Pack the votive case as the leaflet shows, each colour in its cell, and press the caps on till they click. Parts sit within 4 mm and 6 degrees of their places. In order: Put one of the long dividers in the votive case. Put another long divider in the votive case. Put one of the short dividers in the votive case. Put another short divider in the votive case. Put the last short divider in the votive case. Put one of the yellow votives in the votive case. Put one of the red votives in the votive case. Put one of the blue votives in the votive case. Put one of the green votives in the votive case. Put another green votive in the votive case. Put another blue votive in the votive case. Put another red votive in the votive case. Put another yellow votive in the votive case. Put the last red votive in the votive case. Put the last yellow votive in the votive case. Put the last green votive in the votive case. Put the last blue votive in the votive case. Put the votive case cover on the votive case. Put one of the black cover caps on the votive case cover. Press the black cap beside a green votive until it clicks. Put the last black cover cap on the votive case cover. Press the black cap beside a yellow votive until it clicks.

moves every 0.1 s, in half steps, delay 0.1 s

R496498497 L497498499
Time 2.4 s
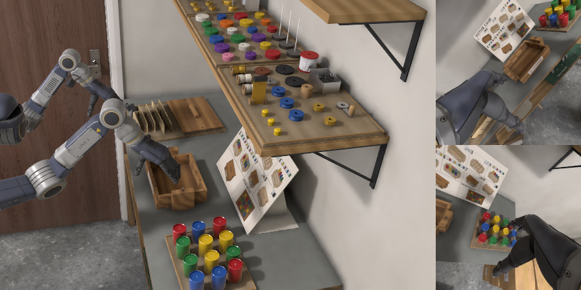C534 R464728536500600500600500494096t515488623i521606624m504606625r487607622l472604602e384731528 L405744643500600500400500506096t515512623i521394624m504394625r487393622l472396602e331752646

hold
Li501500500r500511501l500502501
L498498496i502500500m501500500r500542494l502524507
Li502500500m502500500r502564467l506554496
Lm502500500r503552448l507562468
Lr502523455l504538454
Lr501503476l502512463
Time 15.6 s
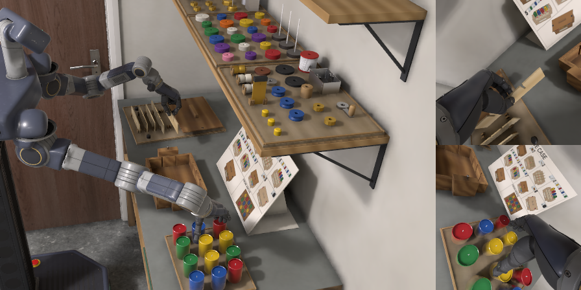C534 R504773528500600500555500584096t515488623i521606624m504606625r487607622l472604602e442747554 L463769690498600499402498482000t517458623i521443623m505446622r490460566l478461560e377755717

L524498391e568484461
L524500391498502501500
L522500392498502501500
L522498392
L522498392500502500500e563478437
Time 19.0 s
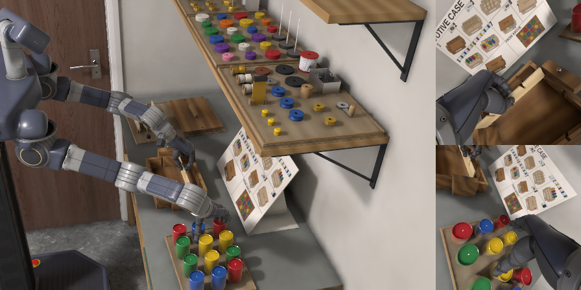C534 R504774528500600500555500584096t515488623i521606624m504606625r487607622l472604602e442747554 L480783617496600500401496490000t517458623i521443623m505446622r490460566l478461560e412751678

L499536503
L498528501
L497518504
L496508502
hold
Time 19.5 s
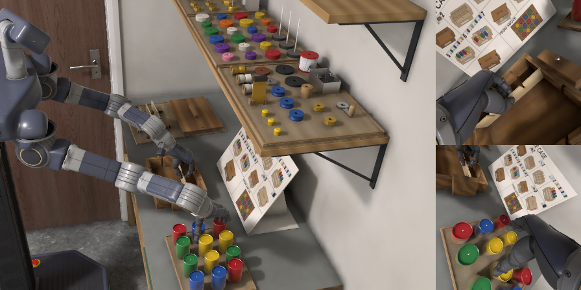C534 R504774528500600500555500583096t515488623i521606624m504606625r487607622l472604602e442747554 L480792617496600500401496490000t517458623i521443623m505446622r490460566l478461560e410755678

hold
L498500501t501489496i500506498m500504499
L498496501t500496499i500502500m500501500
L496472502t500501500i500499500m500499500
L497446504t500502500i500498500m500498500
L493434514t500503500i500497500m500497500
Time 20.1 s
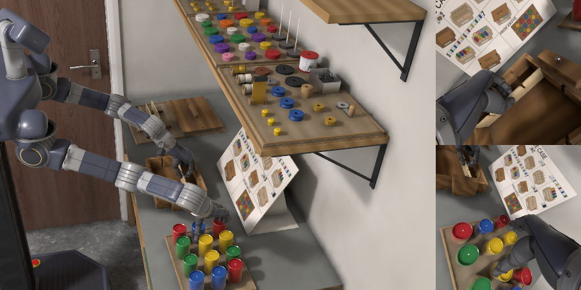C534 R504774528500600500555500584096t515488623i521606624m504606625r487607622l472604602e442747554 L480791617496600500401496490001t517459624i521442624m505445623r490460566l478461560e410754678

L488438530m500498500e502474523
L481450558t500503500e489484547
L473464584500498500500t499505501i501499501m501497501e475498563
L468480600t498506501i502500501m501496502e459512573
L467492604499498498500i502499501m501496502e448518573
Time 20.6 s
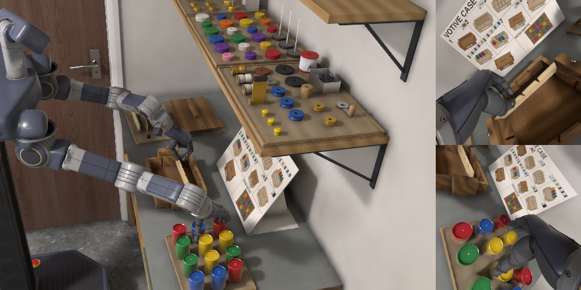C534 R504774528500600500555500583096t515488623i521606624m504606625r487607622l472604602e442747554 L476776629497600500401497489008t517464624i521439624m505442623r490460566l478461560e409750688

L467498607t499503500
L467500607502498499500i501499500
L467500607i500499500m500499500
L467500607500498500500e431514555
L467500607500498500500t500501500e429510551
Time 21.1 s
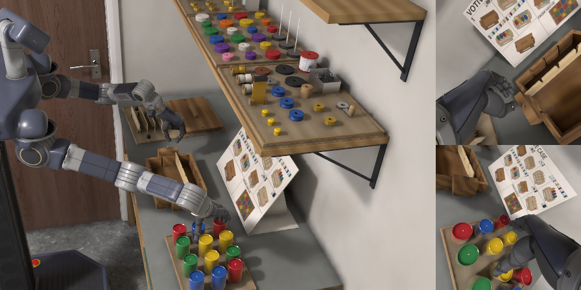C534 R504773528500600500555500583096t515488623i521606624m504606625r487607622l472604602e442747554 L467775658498600500401498487015t515468624i524438625m506438625r490460566l478461560e392756706

L467498607500498500500e429512542
L466498605500496500500e430514533
L466500605e430510529
L466500605502498499500e432508524
L467500607e436508519
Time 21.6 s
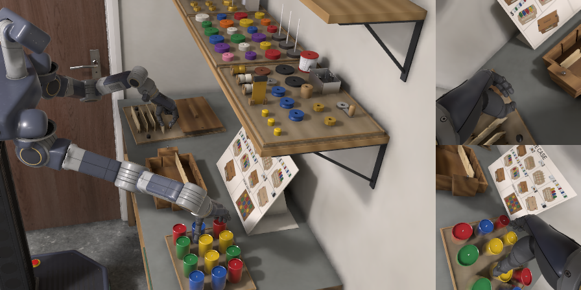C534 R504773528500600500555500583096t515488623i521606624m504606625r487607622l472604602e442746554 L458775687499600500401499485017t515469624i523438625m506437625r490460566l478461560e372759717

L467500607500498500500e442506514
L467500607500496500500e446502512
L467506604e451502508
L469514599501498497500e455506504
L474536581
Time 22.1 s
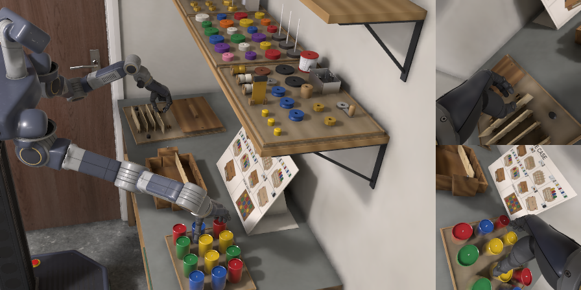C534 R504773528500600500555500584096t515488623i521606624m504606625r487607622l472604602e442746554 L450776716500600500401500483017t515469624i523438625m506437625r490460566l478461560e355761721

L481552558
L490538529
hold
hold
L498498496
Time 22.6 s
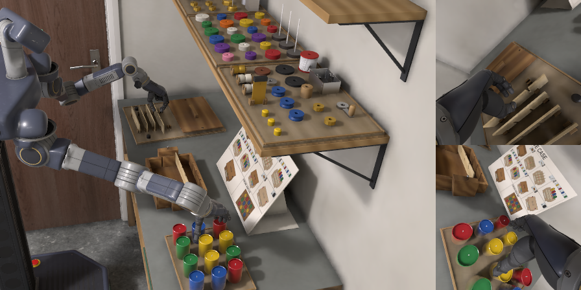C534 R504773528500600500555500584096t515488623i521606624m504606625r487607622l472604602e442746554 L446785729501600500402501482017t515469624i523438625m506437625r490460566l478461560e349765719

hold
hold
hold
L498498496
hold
L499500498
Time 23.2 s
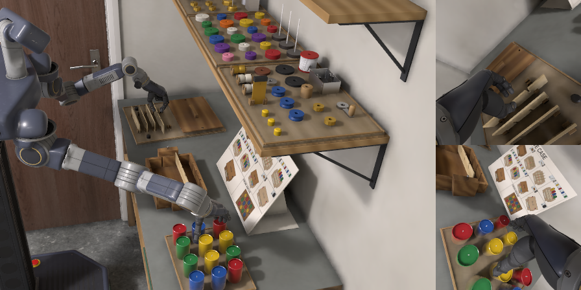C534 R504773528500600500555500584096t515488623i521606624m504606625r487607622l472604602e442747554 L446785728501600500402501482017t515469624i523438625m506437625r490460566l478461560e349765719

hold
hold
L499506498
L498514496
L496522497
L497524499
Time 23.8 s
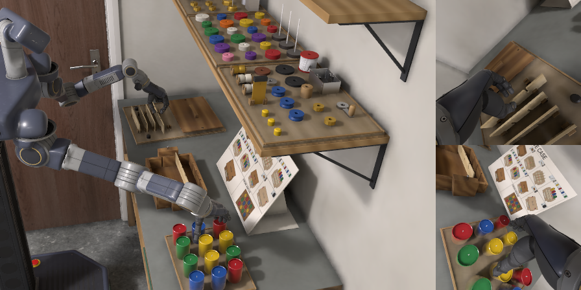C534 R504773528500600500555500584096t515488623i521606624m504606625r487607622l472604602e442747554 L446787728501600500402501482017t515469624i523438625m506437625r490460566l478461560e349766718

L498526501500498500500
L498524501
L497514499
L497504499
hold
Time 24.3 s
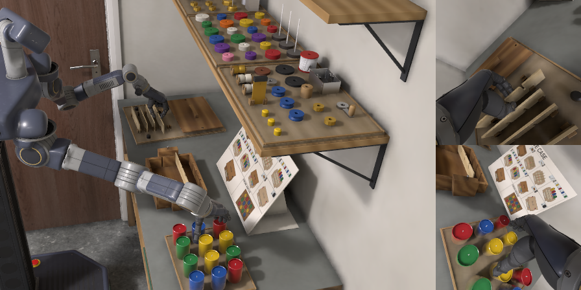C534 R504773528500600500555500584096t515488623i521606624m504606625r487607622l472604602e442747554 L446793728500600500402500482017t515469624i523438625m506437625r490460566l478461560e348769716

hold
Lt501490499i498507498m499506498
hold
Lt501489498i498507498m499506498
Lt501488497i499507497m499506498
Lt501487496i499507497m499505498
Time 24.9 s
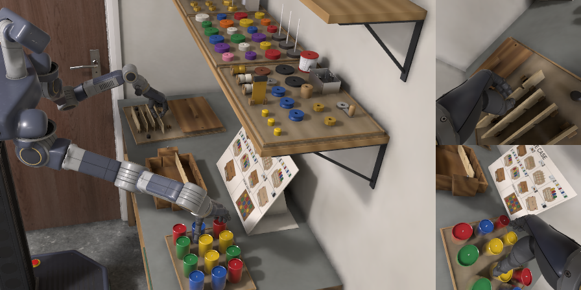C534 R504773528500600500555500584096t515488623i521606624m504606625r487607622l472604602e442747554 L446793728500600500402500482002t516460623i521443623m505444623r490460566l478461560e348769716

Lt501485494i500507497m500505498
Lt501484494m500506498
hold
Lt501486494i499508497m501506497
Lm501507496
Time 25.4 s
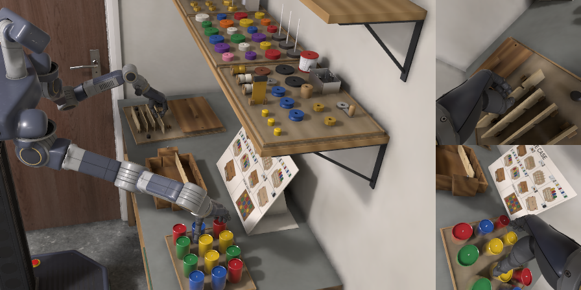C534 R504773528500600500555500584096t515488623i521606624m504606625r487607622l472604602e442747554 L446793728500600500402500482000t516458623i522443623m504446623r490460566l478461560e348769716

hold
hold
L497474499
L497450499e510470522
L499440498
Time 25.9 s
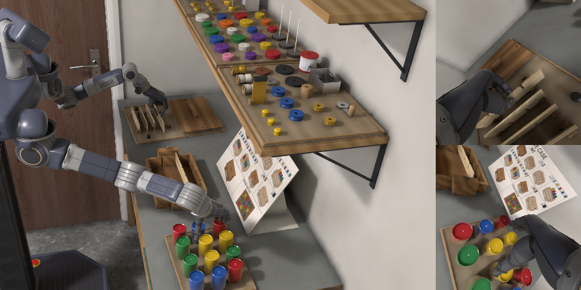C534 R504773528500600500555500584096t515488623i521606624m504606625r487607622l472604602e442747554 L446789728501600500402501482000t516458623i521443623m504446622r490460566l478461560e348769716

L499442498
L500444491
L502446481
L503450465501502502500
L507458446
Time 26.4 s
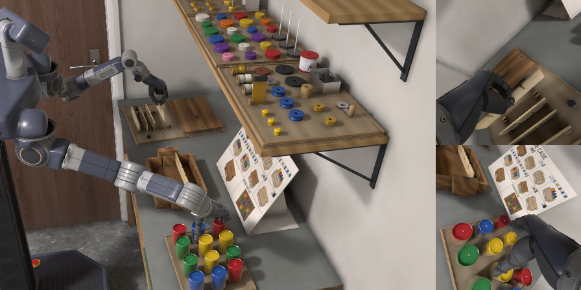C534 R504773528500600500555500583096t515488623i521606624m504606625r487607622l472604602e442746554 L446774726500600500402500482000t517458623i521443623m504446622r490460566l478461560e351761721

L512468419e534482506
L516480399498502501500e542486500
L517490392e550492494
L517498392499502503500e557494489
L518500389e562494486
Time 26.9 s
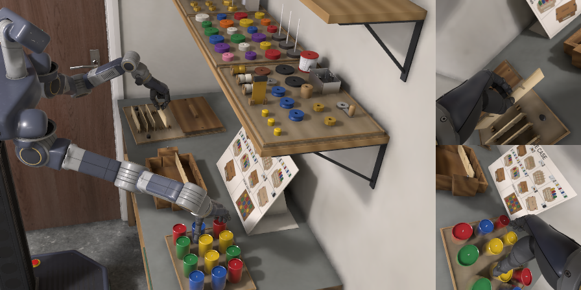C534 R504773528500600500555500584096t515488623i521606624m504606625r487607622l472604602e442746554 L451769701499600500401499483000t517458623i521443623m504446622r490460566l478461560e361757722

L518498389e567490482
L517498390500502500500
L517498390
L517500390499502503500
L517498392499502503500e578480459
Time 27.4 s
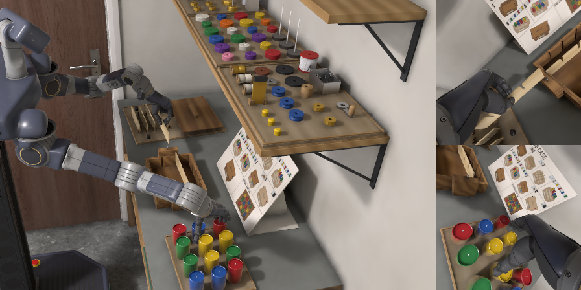C534 R504773528500600500555500584096t515488623i521606624m504606625r487607622l472604602e442746554 L456769671498600500401498485000t517458623i521443623m504446622r490460566l478461560e379755716

L519498391e575478453
L517498390500502500500e575482442
L517498390e571482435
L517498392498502501500e566482429
L517498392498502501500e560480425
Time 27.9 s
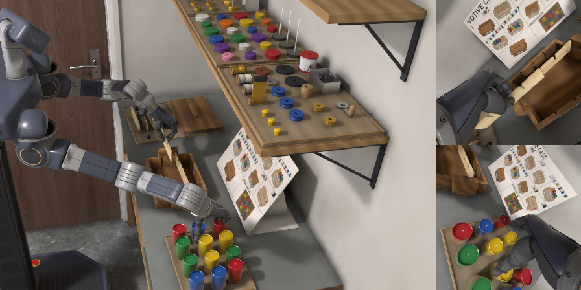C534 R504774528500600500555500584096t515488623i521606624m504606625r487607622l472604602e442747554 L462769641496600500401496486000t517458623i521443623m504446622r490460566l478461560e400749702

L517500392e554480419
L516500393500502500500e548480415
L515500400500504500500e538480422
L509498440e521490450
L500498482e506498484
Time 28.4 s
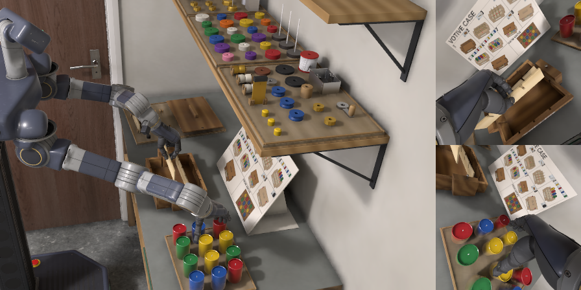C534 R504774528500600500555500584096t515488623i521606624m504606625r487607622l472604602e442747554 L467769613495600500401495489000t517458623i521443623m504446622r490460566l478461560e414744680

hold
hold
hold
hold
hold
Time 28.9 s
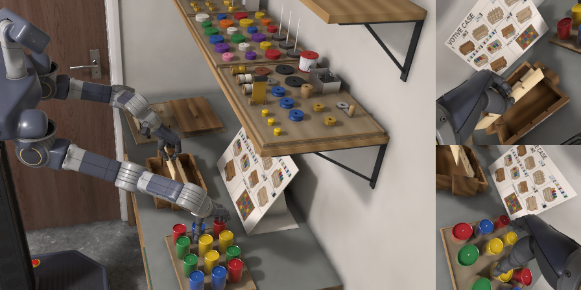C534 R504773528500600500555500584096t515488623i521606624m504606625r487607622l472604602e442747554 L467769613495600500401495489000t517458623i521443623m504446622r490460566l478461560e415743678

L497500504
hold
hold
hold
hold
L496518502
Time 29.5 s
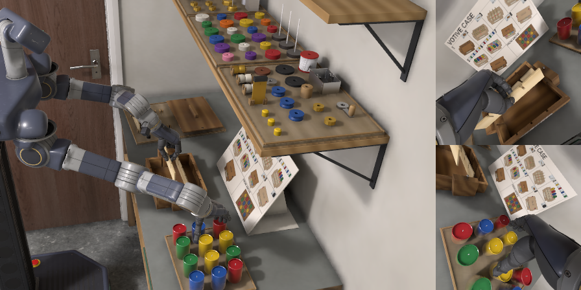C534 R504773528500600500555500584096t515488623i521606624m504606625r487607622l472604602e442747554 L467769613495600500401495489000t517458623i521443623m504446622r490460566l478461560e415744679

L496540502498502496500
L494550501
L494546501
L498532501
L501518502
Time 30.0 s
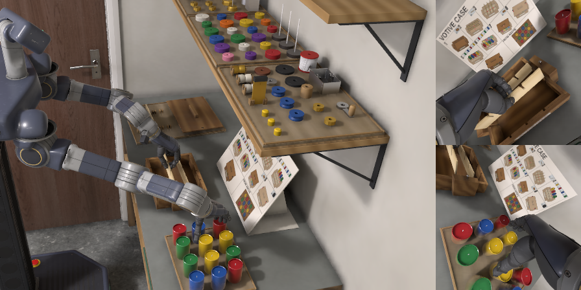C534 R504773528500600500555500584096t515488623i521606624m504606625r487607622l472604602e442747554 L466779613497600499401496490000t517458623i521443623m504446622r490460566l478461560e412750680

L499512503
L497510504
hold
L498500501
hold
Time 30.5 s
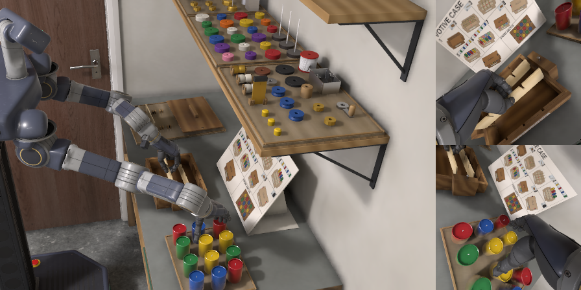C534 R504774528500600500555500584096t515488623i521606624m504606625r487607622l472604602e442747554 L467782613497600499401496490000t517458623i521443623m504446622r490460566l478461560e411752680

hold
hold
hold
hold
hold
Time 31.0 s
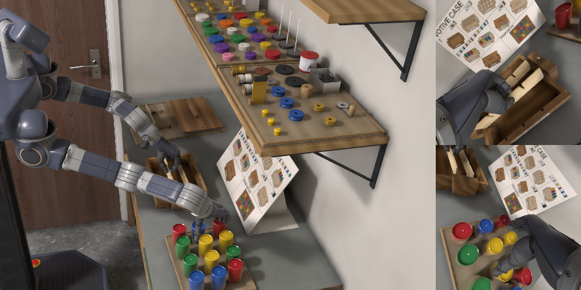C534 R504774528500600500555500584096t515488623i521606624m504606625r487607622l472604602e442747554 L467783613497600499401496490000t517458623i521443623m504446622r490460566l478461560e411752680

hold
hold
hold
L496514502
L496532502e493510503
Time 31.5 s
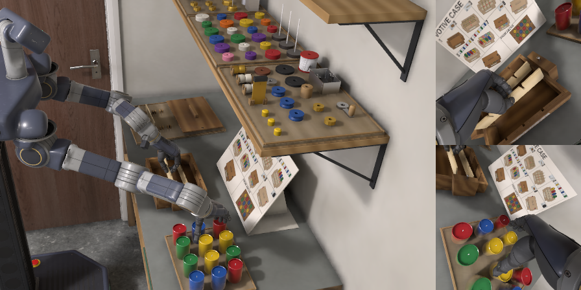C534 R504774528500600500555500584096t515488623i521606624m504606625r487607622l472604602e442747554 L467783613497600499401497490000t517458623i521443623m504446622r490460566l478461560e411752680

L496540502
L498538501
L498530501
L496518502
L496508502
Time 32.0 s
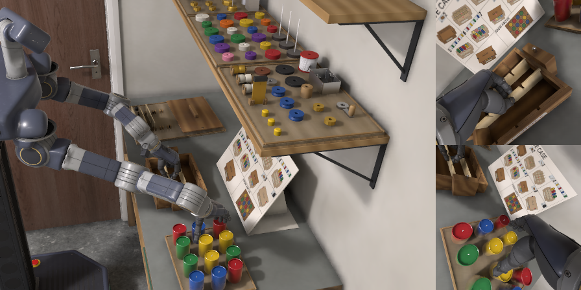C534 R504774528500600500555500584096t515488623i521606624m504606625r487607622l472604602e442746554 L467792613496600499401496490000t517458623i521443623m504446622r490460566l478461560e409756681

hold
hold
Lt501489496i500506498m500504499
L498496501t500496499i500502500m500501500
L498474501t500501500i500499500m500499500
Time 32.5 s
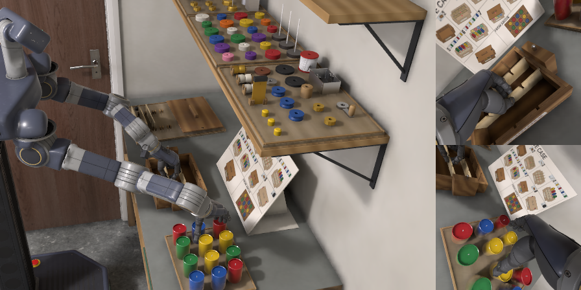C534 R504774528500600500555500584096t515488623i521606624m504606625r487607622l472604602e442746554 L466793613497600499401497489000t517458623i522443623m504446623r490460566l478461560e408756681

L497448504t500502500i500498500m500498500
L494438512t500503500i500497500m500497500e513470509
L490440525m500498500
L486450549t500503500
L481462571t499505500i501499500m501497501
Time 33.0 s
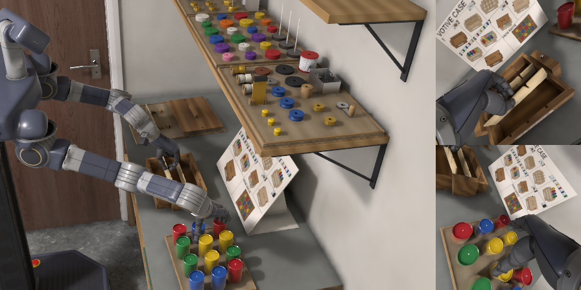C534 R504774528500600500555500584096t515488623i521606624m504606625r487607622l472604602e442747554 L465779618497600499401497490006t516462624i522440624m504443623r490460566l478461560e410751685

L476476589502498499500t499506501i501499501m502496502e464504568
L474488599i502499501m502496502e451510574
L473496601i501499501m501497501e443514571
L473500601500498500500e435516568
L471500602i500499500e431516564
